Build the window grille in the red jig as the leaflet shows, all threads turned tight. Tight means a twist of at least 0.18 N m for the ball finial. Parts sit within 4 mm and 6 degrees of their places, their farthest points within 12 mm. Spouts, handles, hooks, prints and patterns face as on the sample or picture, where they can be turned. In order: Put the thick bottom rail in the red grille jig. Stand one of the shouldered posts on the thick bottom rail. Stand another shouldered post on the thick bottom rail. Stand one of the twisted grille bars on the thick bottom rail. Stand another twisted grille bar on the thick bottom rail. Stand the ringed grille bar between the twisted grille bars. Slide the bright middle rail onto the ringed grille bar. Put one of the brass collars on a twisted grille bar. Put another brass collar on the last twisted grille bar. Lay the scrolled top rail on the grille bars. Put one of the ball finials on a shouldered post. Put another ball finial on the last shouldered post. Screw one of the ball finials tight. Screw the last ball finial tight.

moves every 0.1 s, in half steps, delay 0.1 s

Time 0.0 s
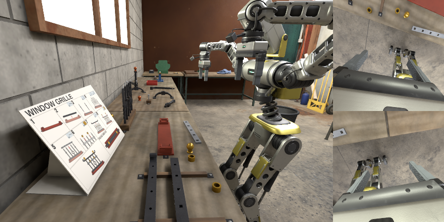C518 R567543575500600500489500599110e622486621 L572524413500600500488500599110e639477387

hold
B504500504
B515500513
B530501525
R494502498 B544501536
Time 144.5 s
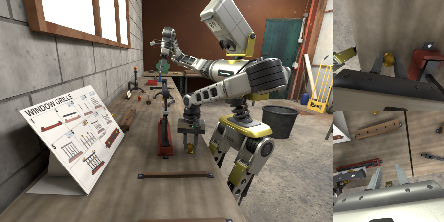C518 R493525536480598499496500600038e524508595 L528599427500600500401500514030e567514374

L503444503500508500500
L506420506500518500500
L508404509500520500500
L510398509500518500500
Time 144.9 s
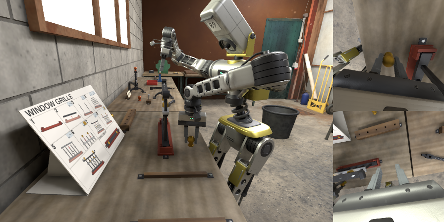C518 R493525536480598499496500600038e524508595 L529588428500600500402500520030e569509373

L507394511500516500500e520448504
L505394512500516500500e516448509
L498394514498516499500e508454513
L494394513498516499500e505456516
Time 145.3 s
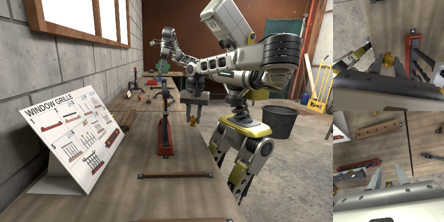C518 R493525536480598499496500600038e524508595 L530566430500600500405499532030e574499374

L487396513500514500500e502458520
L479398512500514500500e496460524
L467400512501516498500e486464531
L455406511500516500500e478468537
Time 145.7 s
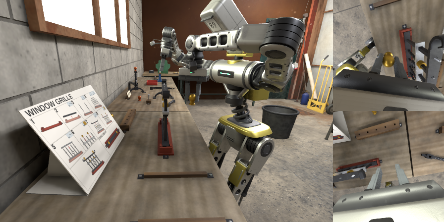C518 R493525536480598499496500600038e524508595 L528544433500600500409500542030e574490378

L440420510500516500500e468474542
L427436506500516500500e457482547
L419458503500514500500e453492548
L420476501499512502500e454500546
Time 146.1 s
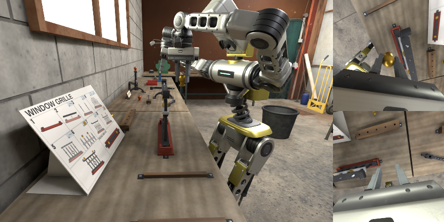C518 R493525536480598499496500600038e524508595 L515526435501600500415500553030e567484387

L437488499499508502500e465502537
L459496497499506502500
L482500498
L494500500
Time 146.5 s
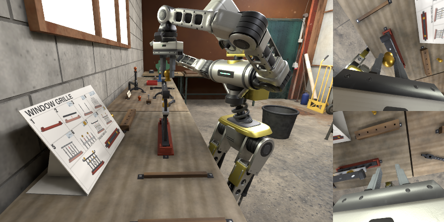C518 R493525536480598499496500600038e524508595 L501523435500600500419500559030e559485395

hold
hold
hold
L500508500
L500520500
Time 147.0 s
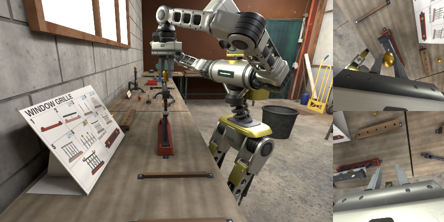C518 R493525536480598499496500600038e524508595 L501523435500600500419500559030e559485395

L500532500
L498538499
L500534500
L500526500
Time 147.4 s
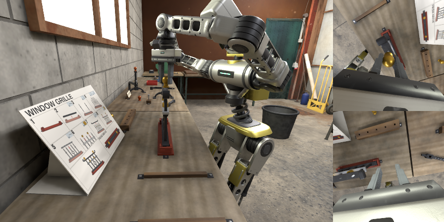C518 R493525536480598499496500600038e524508595 L501530435500600500419500559030e559487393

L500518500
L500516500
L500512500
L500510500
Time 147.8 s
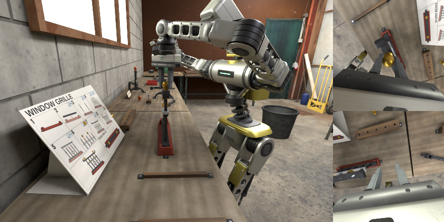C518 R493525536480598499496500600038e524508595 L501534435500600500419500559030e558490392

L500506500
hold
hold
hold
R490508499
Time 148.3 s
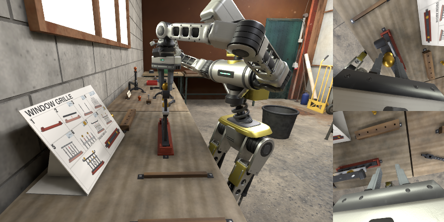C518 R493525536480598499496500600038e524508595 L501535435500600500419500559030e558490392

R476518496499500502500
R454534492500500506500
R436550490499500508500
R422560488501500511500
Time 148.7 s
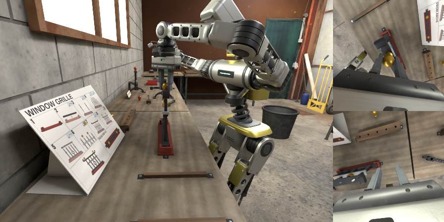C518 R488529535478598499496500600038e523509595 L501535435500600500419500559030e558490392

R416564488500500513500
R412566486498498512500e487504489
R412566486498498512505e483504486
R413564484500500515500
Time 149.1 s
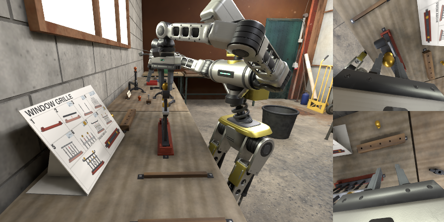C518 R468544532470595499496500600039e519511592 L501535435500600500419500559030e558490392

R413566484500500515505
R413566484498500512500
R412566486498500512505
R412566486500500513500
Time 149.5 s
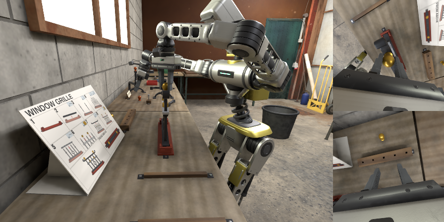C518 R452556529463593499496500600048e514513588 L501535435500600500419500559030e558490392

R413566484500500515503
R413566484498500514500
R412564486498500512500
R418560486498500512500e466514449
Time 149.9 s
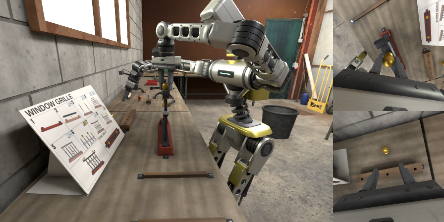C518 R433571526455589498496500600056e507517580 L501535435500600500419500559030e558490392

R426554487499500510500e470518450
R446538491499500508500e479516462
R466524493500500506500e485516474
R484508497e497504491
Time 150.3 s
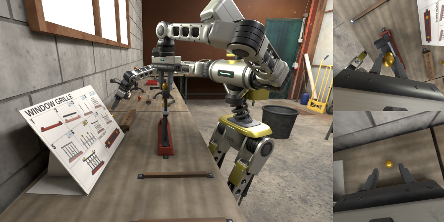C518 R418582524449586498496500600056e501520570 L501535435500600500419500559030e558490392

Re499502497
hold
R500500500
hold
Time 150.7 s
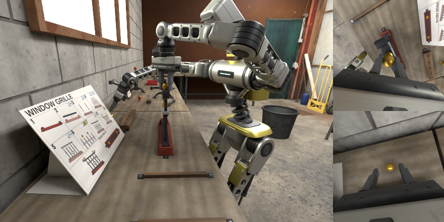C518 R416583523448585498496500600056e500521569 L501535435500600500419500559030e558490392

hold
hold
R498510499
R496520501
R489534501
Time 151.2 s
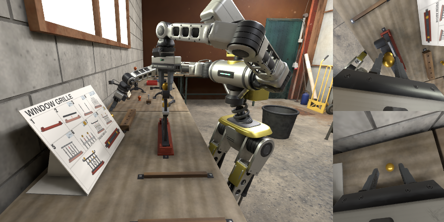C518 R416585523448585498496500600056e500522568 L501535435500600500419500559030e558490392

R485546500
R485552500
R487546500
R490534499
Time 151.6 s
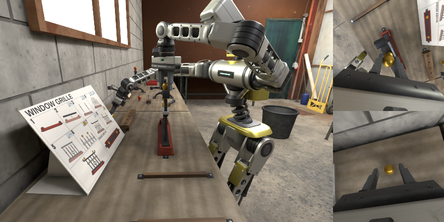C518 R413594523448585498496500600056e498527564 L501535435500600500419500559030e558490392

R494522500
R498512499
hold
hold
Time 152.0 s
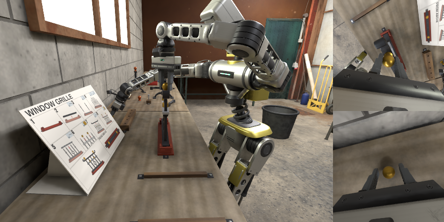C518 R412599523448585498496500600056e498529562 L501535435500600500419500559030e558490392

R500498500500500500460
R499498502500500500460
R499500502500500500460
R500500500500500500470
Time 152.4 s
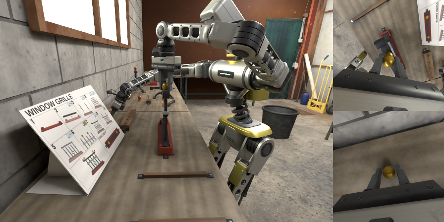C518 R412599523448585498496500600030e498529562 L501535435500600500419500559030e558490392

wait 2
R500488500
R503472499500496500500
R513452494500486500500
R530440486500474500500
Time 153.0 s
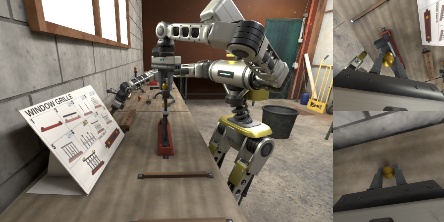C518 R412596523448585498495500600030e498528563 L501535435500600500419500559030e558490392

R550430480500468500500
R569426476498466499500
R578424473498470499500
R582428474500474500500
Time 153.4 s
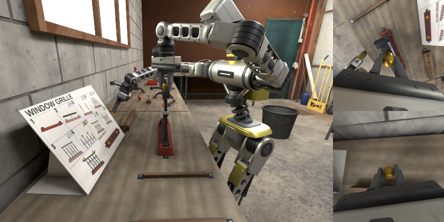C518 R422582519450585486474500596030e503522574 L501535435500600500419500559030e558490392

R583430472500476500500
R584432473500476500500e530476537
R584432473501478498500
R585434471501480498500
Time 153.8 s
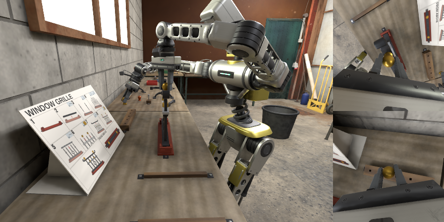C518 R439567514452585477456500590030e510517584 L501535435500600500419500559030e558490392

R587434471500480500500
R587432471500480500500
R586434473501480498500
R586434473501480498500
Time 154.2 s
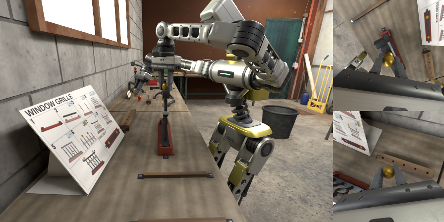C518 R458553508456585471443499582030e514514588 L501535435500600500419500559030e558490392

R587434471498480499500
R587432471498480499500
R587432471501480498500e502468494
R584434473501480498500
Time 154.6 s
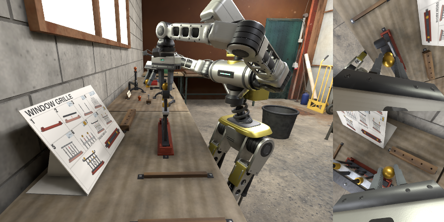C518 R478537502462585464430500572030e516508589 L501535435500600500419500559030e558490392

R580436473500480500500
R571442476500480500500
R552456481501486498500
R533472488499490497500
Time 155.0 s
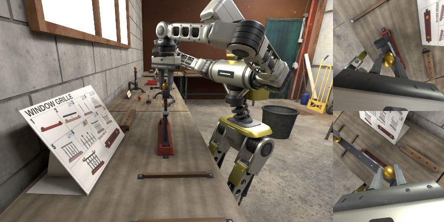C518 R494525497467585459421499561030e516502586 L501535435500600500419500559030e558490392

R514486494
hold
hold
hold
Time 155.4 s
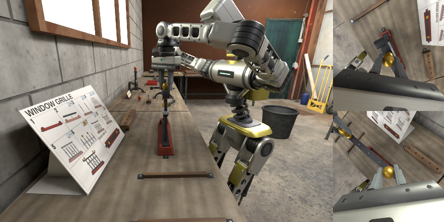C518 R497522495469585458419500559030e516502586 L501535435500600500419500559030e558490392

hold
R500510500
R502520501
R502532501
R502538501
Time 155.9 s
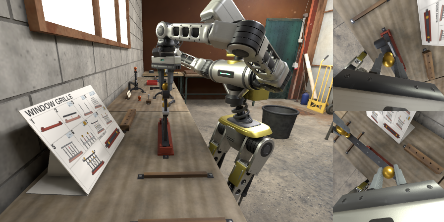C518 R497526495469585458419500559030e516503587 L501535435500600500419500559030e558490392

R500534500
R500526500
R500518500
R500514500
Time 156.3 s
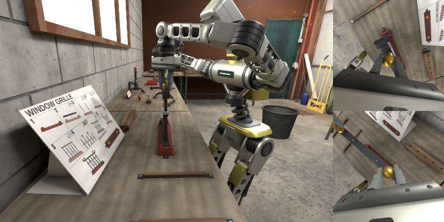C518 R497532495469585458419500559030e516506588 L501535435500600500419500559030e558490392

R500512500
R502512501
hold
R500502500
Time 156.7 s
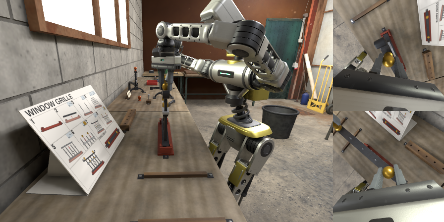C518 R497535495469585458419500559030e516507588 L501535435500600500419500559030e558490392

hold
hold
R500502500e504494501
R500504500500500500510
hold
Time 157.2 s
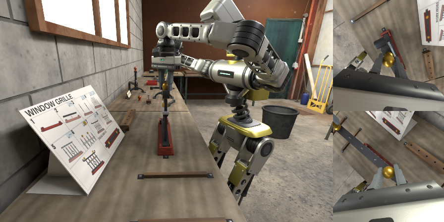C518 R497535495470585458419500559030e516506588 L501535435500600500419500559030e558490392

hold
hold
R500502500
hold
hold
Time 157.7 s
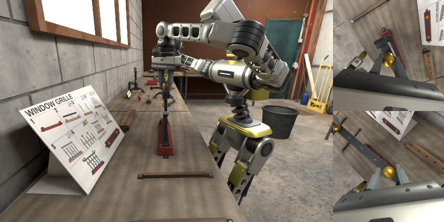C518 R497536495469585458419500559040e516506588 L501535435500600500419500559030e558490392

hold
R502500501508498496500
R503498503516496490500
R503498503524496485500
R503498503527494481500
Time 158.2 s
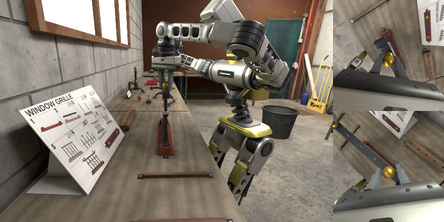C518 R498536496473588462418500558040e515505586 L501535435500600500419500559030e558490392

R504498501529494482500
R503496503529494482500
R503496503529494482500
R503496505529494482500
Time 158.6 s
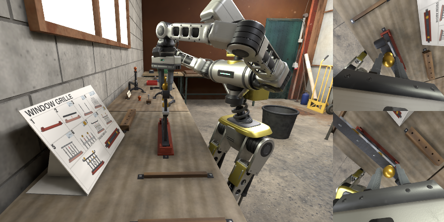C518 R498535496488598483416499554040e508498574 L501535435500600500419500559030e558490392

R503496505526494483500
R501496503519496487500
R502498501511498493500
hold
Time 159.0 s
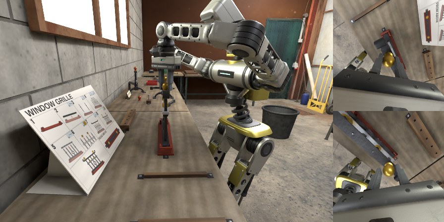C518 R499534497499600498414500551040e505496568 L501535435500600500419500559030e558490392

hold
hold
R500504500
R500508500
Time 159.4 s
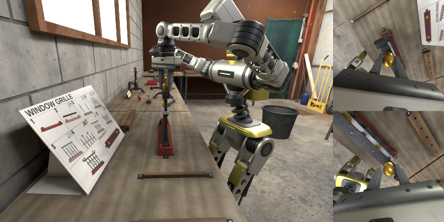C518 R499534497500600500414500550040e505496567 L501535435500600500419500559030e558490392

R501510503
R502510501e503498505
hold
hold
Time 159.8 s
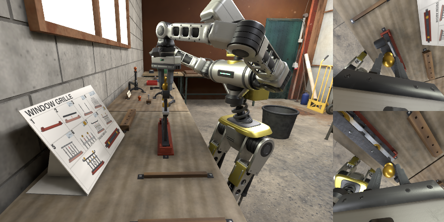C518 R499536497500600500414500551040e505496567 L501535435500600500419500559030e558490392

R500500500
hold
R500500500500500500460 L500500500500500500510
L500502500500500500508
L502504501500492500500
L502504501500456500500
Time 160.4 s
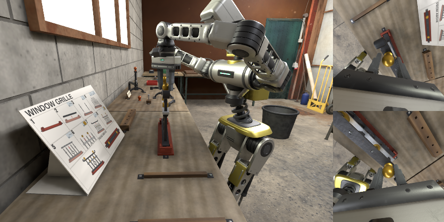C518 R499536497500600500414500550030e505496567 L501535435500600500419500559038e558490392

L500502500500418500500e506482506
L500500500500398500500
L500500500500394500500
L500500500502394501500
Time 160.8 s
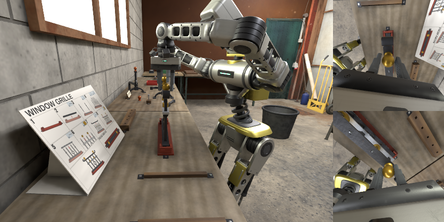C518 R499536497500600500414500550030e505495567 L501536435500600500400500503038e560487393

L500500500502394501500e510476509
L500500500500394500500
L499500502500396500500
L500500500500396500500
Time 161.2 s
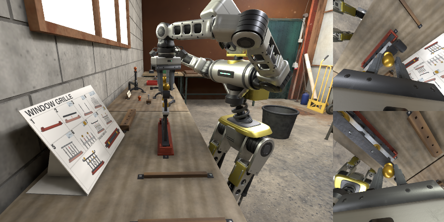C518 R499536497500600500414500550030e505495567 L501536435500600500420500439038e561483394

L501500498500394500500
L500498500500394500500e511474518
L500500500500394500500
L500500500500394500500
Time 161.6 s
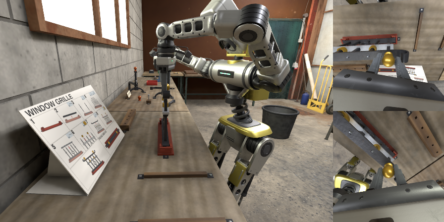C518 R499536497500600500414500550030e505496567 L501536435500600500485500401038e563479397

L500500500500394500500
L500500500500394500500
L500500500500394500500e511472525
L500500500500394500500
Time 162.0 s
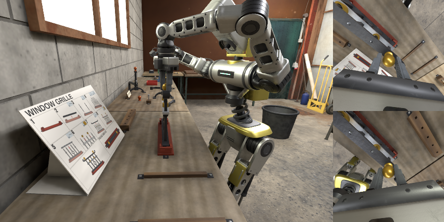C518 R499536497500600500414500550030e505496567 L501536435500600500559500420038e564474401

L500498500500396500500e506486514
L500500500500396500500e503496505
R500500500 L501500498500402500500e500500500
L500500500500436500500
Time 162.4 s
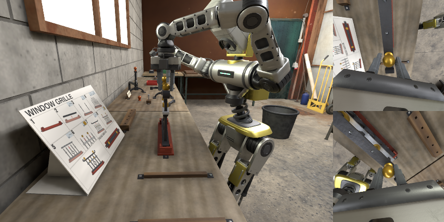C518 R499536497500600500414500550030e505495567 L501536435500600500600500493038e566471405

hold
hold
L500500500500500500462
hold
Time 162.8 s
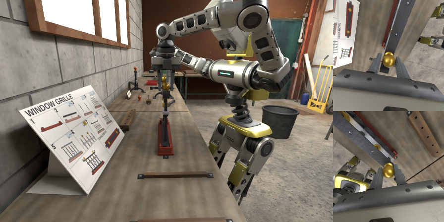C518 R499536497500600500414500550030e505495567 L501536435500600500599500512038e566470405

hold
hold
R500500500500508500500 L500500500500508500500
R500500500500546500500 L500500500500546500500
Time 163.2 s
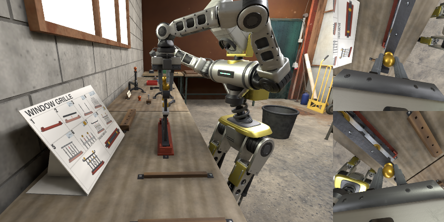C518 R499536497500600500414500551030e505495567 L501536435500600500599500512030e566471405

R500502500500586500500 L500502500500586500500
R500502500500606500500e510482503 L500502500500606500500
R500502500500610500500 L500502500500610500500
R500502500500612500500 L500502500500612500500
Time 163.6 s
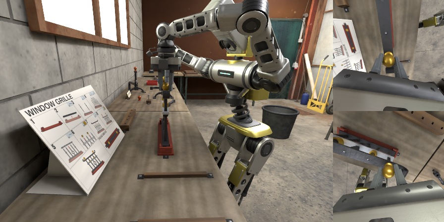C518 R499536497500600500450500587030e506494568 L501536435500600500592500461030e564474401

R500502500500612500500e510482501 L500502500500612500500
R500502500500610500500 L500502500500610500500
R500502500500610500500e512480502 L500502500500610500500
R500502500500612500500 L500502500498612499500
